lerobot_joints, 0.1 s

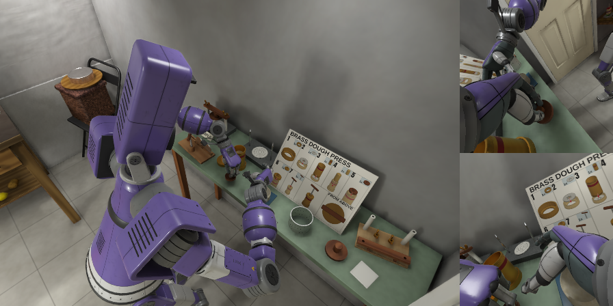R joints 52 28 -62 102 16 -34 101, 501 81 957, 9 84 -53, 99 -11 0, 87, tips 15 -4 124, 24 98 125, 6 98 125, -10 40 66. L joints 82 57 -88 99 105 -49 -57, 426 165 909, 0 0 -100, -9 100 0, 9, tips 15 -32 125, 24 -56 125, 6 -56 125, -10 -41 58. Torso joints 500. Base. Camera -5 -516 1854, 38 60 -71, 84 -54 -1
{"right_j1.pos": 52.1, "right_j2.pos": 28.4, "right_j3.pos": -62.2, "right_j4.pos": 101.6, "right_j5.pos": 15.8, "right_j6.pos": -34.0, "right_j7.pos": 101.0, "right_grip.pos": 90, "right_thumb_x.pos": 15.2, "right_thumb_y.pos": -3.9, "right_thumb_z.pos": 124.3, "right_index_x.pos": 23.9, "right_index_y.pos": 98.1, "right_index_z.pos": 125.5, "right_middle_x.pos": 6.2, "right_middle_y.pos": 97.8, "right_middle_z.pos": 125.2, "right_ring_x.pos": -10.3, "right_ring_y.pos": 40.2, "right_ring_z.pos": 65.5, "left_j1.pos": 81.6, "left_j2.pos": 57.1, "left_j3.pos": -87.6, "left_j4.pos": 98.5, "left_j5.pos": 105.1, "left_j6.pos": -49.0, "left_j7.pos": -57.1, "left_grip.pos": 9, "left_thumb_x.pos": 15.5, "left_thumb_y.pos": -31.9, "left_thumb_z.pos": 124.5, "left_index_x.pos": 23.7, "left_index_y.pos": -56.2, "left_index_z.pos": 125.0, "left_middle_x.pos": 6.2, "left_middle_y.pos": -55.8, "left_middle_z.pos": 125.1, "left_ring_x.pos": -9.9, "left_ring_y.pos": -41.2, "left_ring_z.pos": 58.0, "t1.pos": 499.7, "forward.pos": 0.0, "left.pos": 0.0, "turn_left.pos": 0.0}

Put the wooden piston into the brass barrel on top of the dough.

{"right_j1.pos": 52.1, "right_j2.pos": 28.4, "right_j3.pos": -62.2, "right_j4.pos": 101.6, "right_j5.pos": 15.8, "right_j6.pos": -34.1, "right_j7.pos": 101.0, "right_grip.pos": 90, "right_thumb_x.pos": 15.3, "right_thumb_y.pos": -3.9, "right_thumb_z.pos": 124.3, "right_index_x.pos": 23.9, "right_index_y.pos": 98.0, "right_index_z.pos": 125.5, "right_middle_x.pos": 6.2, "right_middle_y.pos": 98.0, "right_middle_z.pos": 125.2, "right_ring_x.pos": -10.4, "right_ring_y.pos": 40.2, "right_ring_z.pos": 65.6, "left_j1.pos": 81.8, "left_j2.pos": 57.2, "left_j3.pos": -87.4, "left_j4.pos": 98.8, "left_j5.pos": 105.2, "left_j6.pos": -49.4, "left_j7.pos": -56.8, "left_grip.pos": 0, "left_thumb_x.pos": 15.4, "left_thumb_y.pos": -41.8, "left_thumb_z.pos": 121.5, "left_index_x.pos": 22.8, "left_index_y.pos": -51.9, "left_index_z.pos": 123.3, "left_middle_x.pos": 5.9, "left_middle_y.pos": -51.2, "left_middle_z.pos": 123.2, "left_ring_x.pos": -9.9, "left_ring_y.pos": -42.2, "left_ring_z.pos": 56.0, "t1.pos": 499.7, "forward.pos": -0.1, "left.pos": -0.1, "turn_left.pos": 0.0}
